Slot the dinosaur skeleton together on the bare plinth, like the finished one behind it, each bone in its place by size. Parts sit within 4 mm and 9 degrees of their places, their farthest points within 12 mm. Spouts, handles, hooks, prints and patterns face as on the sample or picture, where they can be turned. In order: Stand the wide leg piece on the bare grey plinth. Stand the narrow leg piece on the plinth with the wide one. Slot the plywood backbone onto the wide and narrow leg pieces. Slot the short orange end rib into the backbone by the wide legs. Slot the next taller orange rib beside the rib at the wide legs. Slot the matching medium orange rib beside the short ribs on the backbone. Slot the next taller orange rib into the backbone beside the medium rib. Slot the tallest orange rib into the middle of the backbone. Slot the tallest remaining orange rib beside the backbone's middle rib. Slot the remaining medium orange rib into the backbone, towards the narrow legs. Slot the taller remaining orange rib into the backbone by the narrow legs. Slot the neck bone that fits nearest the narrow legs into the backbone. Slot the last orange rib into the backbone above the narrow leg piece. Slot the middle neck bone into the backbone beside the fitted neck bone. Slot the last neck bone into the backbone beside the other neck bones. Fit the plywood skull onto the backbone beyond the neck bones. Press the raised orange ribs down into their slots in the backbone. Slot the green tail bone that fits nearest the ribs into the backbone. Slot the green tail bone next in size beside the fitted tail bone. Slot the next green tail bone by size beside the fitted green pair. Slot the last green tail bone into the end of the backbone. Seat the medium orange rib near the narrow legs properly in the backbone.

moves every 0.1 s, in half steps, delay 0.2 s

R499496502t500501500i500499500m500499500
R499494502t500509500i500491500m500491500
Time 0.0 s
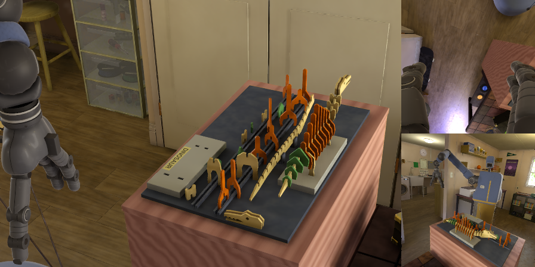C533 R427664449500600501522499598152t500408677i515590678m485590678e319553442

R499492502t500512500i500488500m500488500
Rt500511499i500489499m500489499
Rt500508499i500490499m500490499
Rt500506500i500489500m500489500
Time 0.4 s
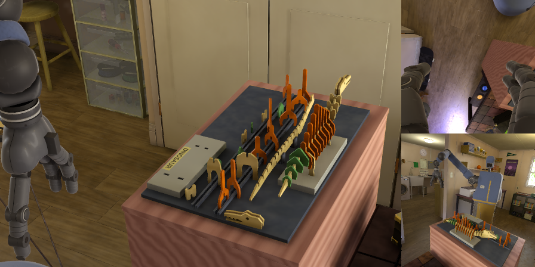C533 R428663449500600501522499598135t500420677i515578678m485578678e319553442

Rt500506500i500488500m500488500
Rt500506500i500488500m500488500
Rt500507500i500488500m500488500
R497494505t500508500i500488500m500488500
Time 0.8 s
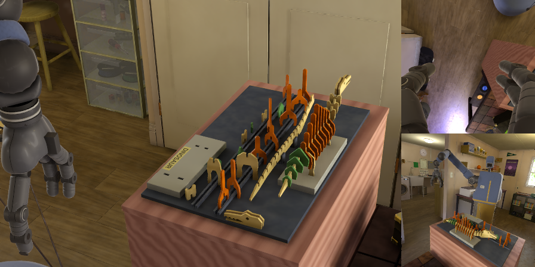C533 R428663449500600501522499598113t500428677i515564678m485564678e319553442

R495492505t500509500i500488500m500488500
R497494505t500509500i500488500m500488500
Rt500509500i500488500m500488500
Rt500510500i500488500m500488500
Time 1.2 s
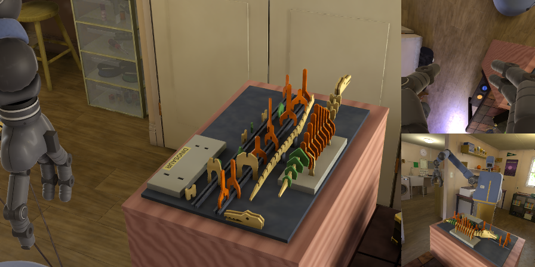C533 R427662449500600501522499598088t500439677i515549678m485549678e319552442

Rt500510500i500488500m500488500
Rt500511500i500488500m500488500
R497494503t500512500i500488500m500488500
R497488503t500512500i500488500m500488500e501496496
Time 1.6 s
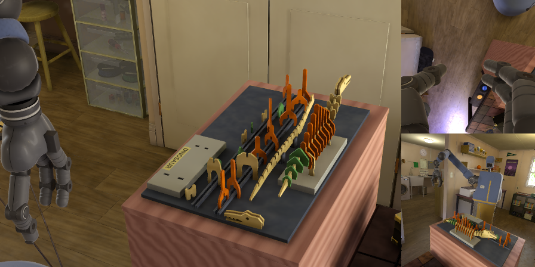C533 R427663449500600501522499598061t500451677i515534678m485534678e319552442

R499480504t500512500i500488500m500488500e503486495
R499470504t500512500i500495500m500495500e503476495
R499462502t500513500i500495500m500495500e501470496
R499452502t500513500e501464498
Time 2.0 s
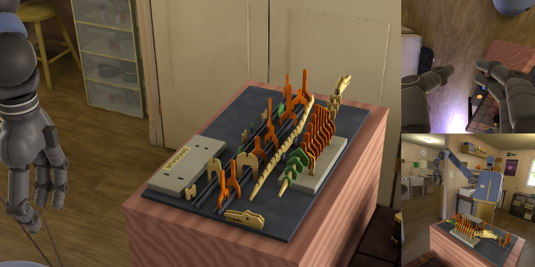C533 R427659449500600501522499598032t500466677i515521678m485521678e319549442

R497446503t500502499i500496499m500496499e500460500
R497448503t500508496i500492497m500492497e500460500
R499456502t500503500i500501500m500501500e501464498
R499458502t500506499i500498499m500498499e503466497
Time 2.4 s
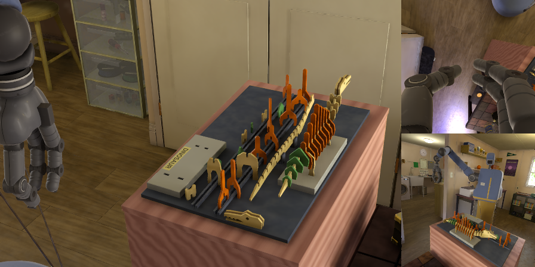C533 R427648449500600501522499598017t500476675i515516677m485516677e319539443

R499460502t500509497i500495498m500495498e503468495
R499458504t500512496i500491497m500491497e503466495
R499460504t500508497i500494498m500494498e503464495
R497458503t500492504i500507503m500507503e501464496
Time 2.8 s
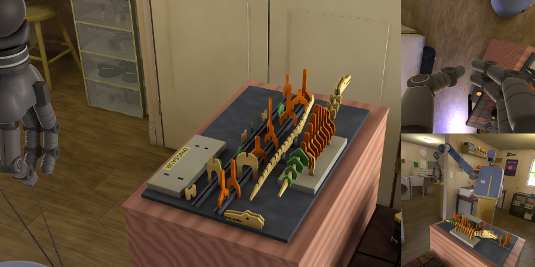C533 R427639449500600501522499598001t500487673i515511675m485511675e319530443

R497458503e501466496
R499456502i500508503m500508503e501466496
R499456504e503464495
R499456504e503462495
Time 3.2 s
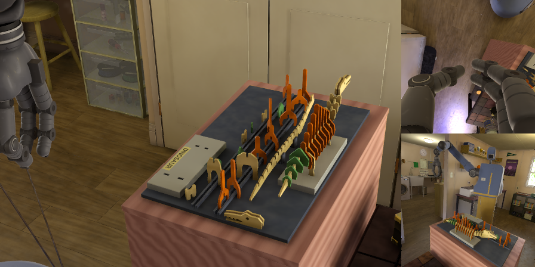C533 R427631449500600501522499598014t500480676i515517678m485517678e319522443

R497456503e501462496
R497454503e501462496
R499454502e501462498
R499456502e503464497
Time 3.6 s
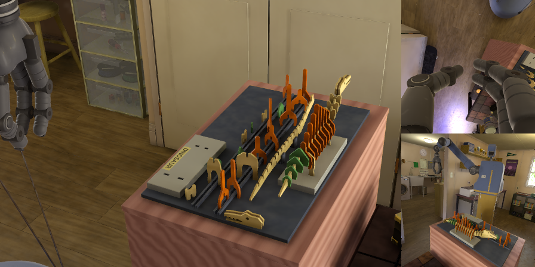C533 R427621449500600501522499598016t500480677i515518678m485518678e319512443

R499456504e503466495
R499458504e503466495
R497458503e501464496
R497458503e501464496
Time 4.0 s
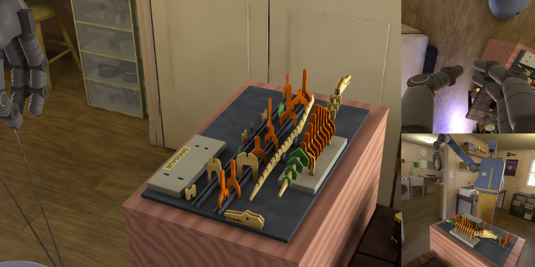C533 R427612449500600501522499598016t500480677i515518678m485518678e319503443

R497458505e503464495
R499466504e504468493
R499476502e504478493
R499486502e502492493
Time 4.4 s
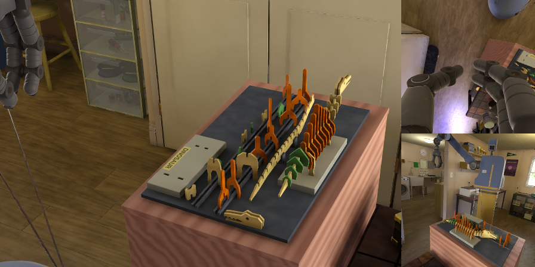C533 R427604449500600501522499598016t500480677i515518678m485518678e319494443

hold
hold
hold
hold
B501500503
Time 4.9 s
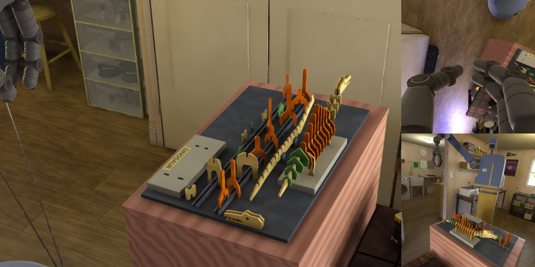C533 R427603449500600501522499598016t500480677i515518678m485518678e319493442

B503499513
B506497527
B510495541
B513494553
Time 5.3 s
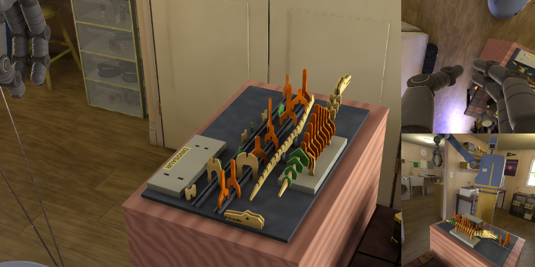C533 R435603453500600501517499598016t500480677i515518678m485518678e328493442

B515493562
B517493568
B518493571
B517493568
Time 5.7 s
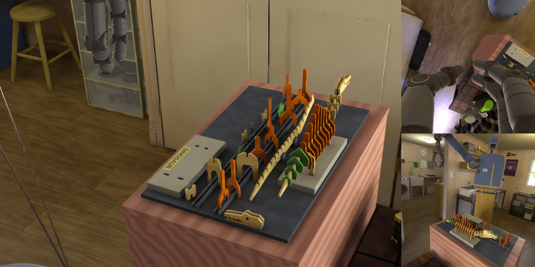C533 R469603475499600501499499600016t500480677i515518678m485518678e365493444

B515493564
B513494556
B511495545
B508496531
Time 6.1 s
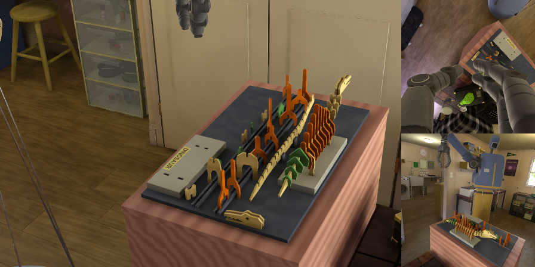C533 R498603504499600500479499598016t500480677i515518678m485518678e402493453

B504498517
hold
hold
hold
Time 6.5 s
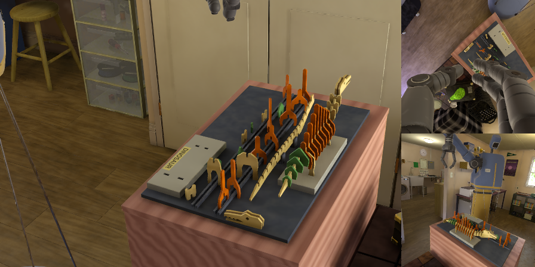C533 R506603514499600500474499596016t500480677i515518678m485518678e413493457

hold
hold
hold
hold
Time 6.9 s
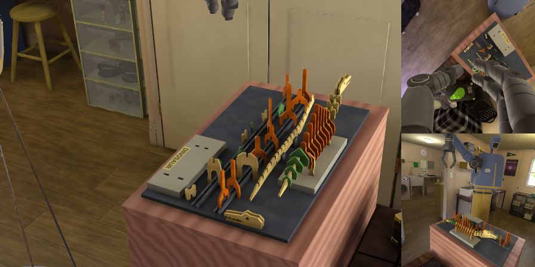C533 R506603514499600501474499596016t500480677i515518678m485518678e414493458

hold
hold
hold
R498498501
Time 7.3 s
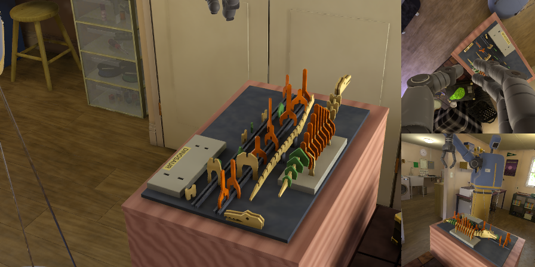C533 R506603514499600501474499596016t500480677i515518678m485518678e413493457

R498498499
R495498495
R494498493502498499500
R493498491
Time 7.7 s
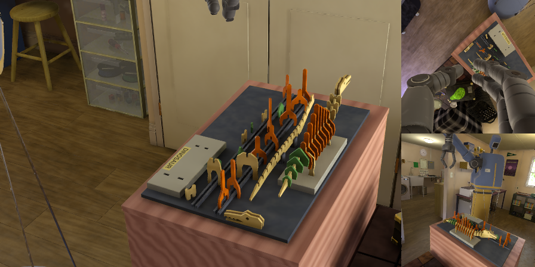C533 R506603513499600501474499596016t500480677i515518678m485518678e413493457

R493498490
R492500488502498499500
R492500488
R491502484502498499500
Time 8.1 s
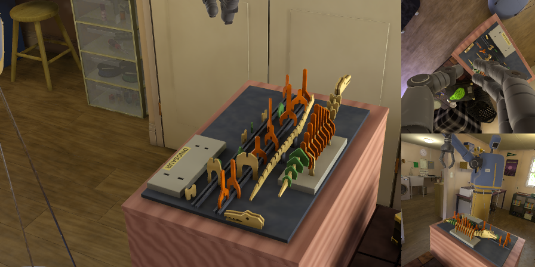C533 R505604510499600502472498596016t500480677i515518678m485518678e411495454

R491502484
R491502482502498499500
R488502480504496499500
R488504479
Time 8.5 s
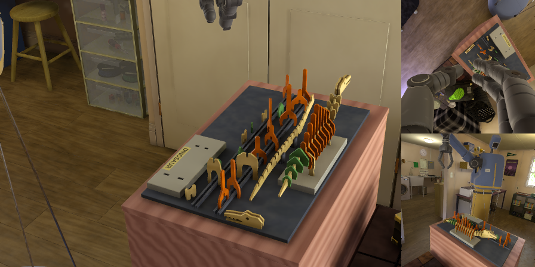C533 R504605506499600504471496596016t500480677i515518678m485518678e408497451

R488506479501496498500
R488508480504496499500
R488510479504496499500
R487510477504494499500
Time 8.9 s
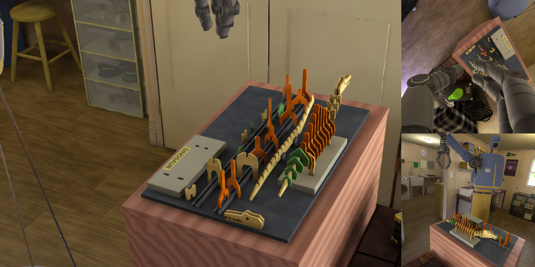C533 R502607501500600507468493594016t500480677i515518678m485518678e404502445

R486512479504494499500
R486512479504494499500
R484514480504494499500
R484518480506494498500
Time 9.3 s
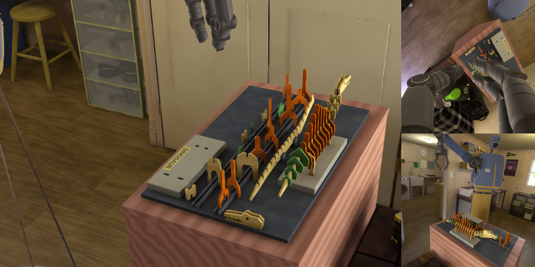C533 R500610496501599511463490593016t500480677i515518678m485518678e400508440

R484520480506492498500
R484522482506492498500
R485522483506492500500
R484524486506490500500
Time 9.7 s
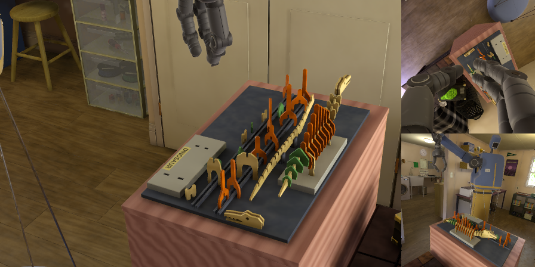C533 R497615491501599516458486590016t500480677i515518678m485518678e395515433

R484526488506488498500
R485528492506488498500e488550472
R484530494508488498500e490556472
R484534496508488498500e490554474
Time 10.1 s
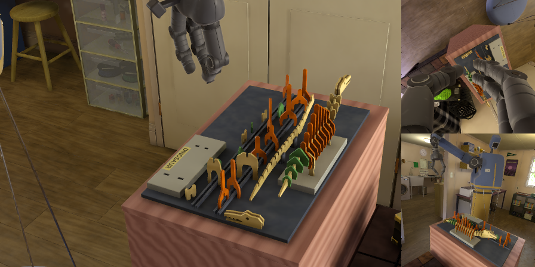C533 R494621488500598521451482585016t500480677i515518678m485518678e392524428

R487534499508488498500e495552476
R488536503508486498500e498556478
R488536508508484498500e498556480
R489536511508484498500e501556481
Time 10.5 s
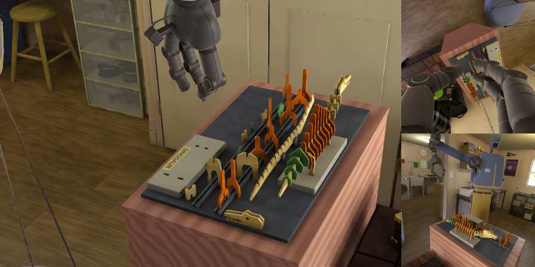C533 R492630488499596528442477578016t500480677i515518678m485518678e390536423

R489536513508484498500e501556483
R490540517509482495500e504562484
R492540523509480495500e506562486
R493536527509480495500e512556490
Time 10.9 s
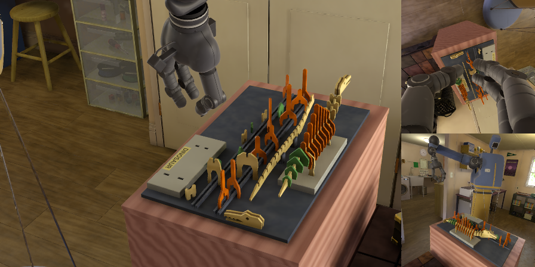C533 R490639490498594534432474568016t500480677i515518678m485518678e391549419

R494538531509480495500e514558492
R495536533507480496500e517556493
R496538537507480496500e522558496
R499536540509480495500e522556498
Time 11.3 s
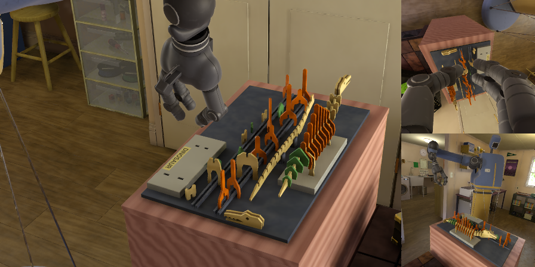C533 R489648497495592540421472555016t500480677i515518678m485518678e394561417

R499534542509478495500e522550498
R500532544509478493500e526546505
R500532546509480493500e526548505
R500530546507482494500e529546506
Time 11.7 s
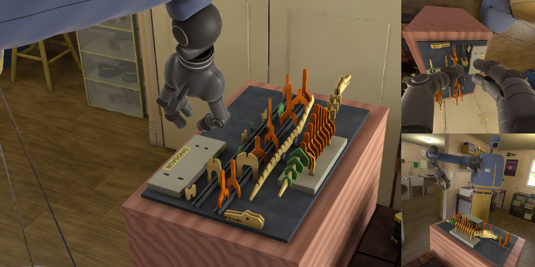C533 R489656506491589545412472539016t500480677i515518678m485518678e399573417

R503528549507480494500
R503528549507480494500
R505528548507482494500
R505524548507482494500
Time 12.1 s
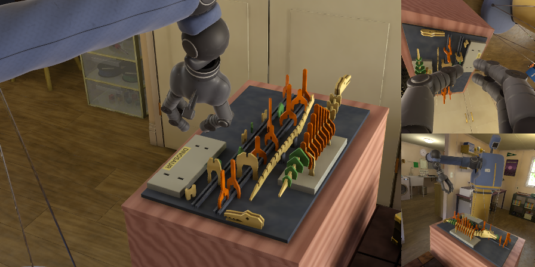C533 R490663516488587548406474524016t500480677i515518678m485518678e406583419

R503522549505482495500e535528513
R504522551505482495500e535522515
R506520552504482493500e538520516
R506518552504482493500e540522518
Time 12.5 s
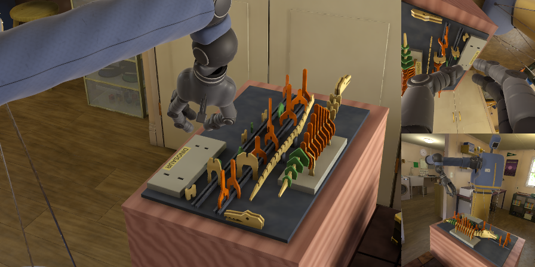C533 R492669527485585550403477509016t500480677i515518678m485518678e414589422

R504516553504480493500e541518520
R503514549502480493500e539512520
R504512551502480491500e541510522
R504512551502480491500e539510522
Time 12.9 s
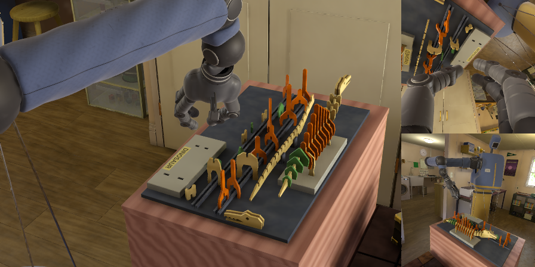C533 R493674538481585550402482494016t500480677i515518678m485518678e424593427

R503510547502480493500e542504524
R505508546502480493500e544500525
R505506546500480492500e538500525
R504506545499480490500e538496525
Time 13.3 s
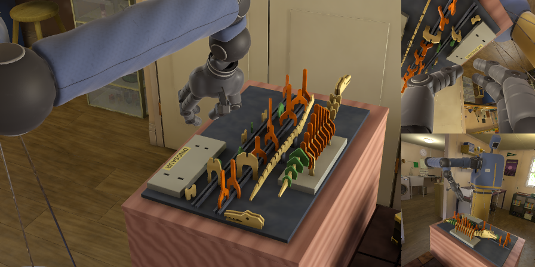C533 R495676548478585548403488478016t500480677i515518678m485518678e434594432

R504506543500480492500e541490526
R505504540498482492500e539490527
R505502538498482492500e541486528
R503500534497480490500e539480527
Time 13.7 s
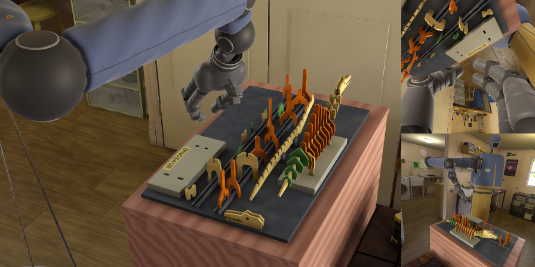C533 R496678557477587544407494464016t500480677i515518678m485518678e443593439

R503500532497480490500e537484527
R505498532497480490500e535484528
R506498527495482491500e535478528
R505498524496482493500e535474528
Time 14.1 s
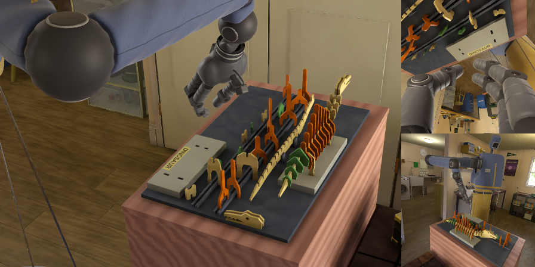C533 R498679564476589539413499450016t500480677i515518678m485518678e451588445

R506496521496482493500
R506496521495482491500e528470527
R505498517495484491500e524466525
R508492514495484491500e523464523
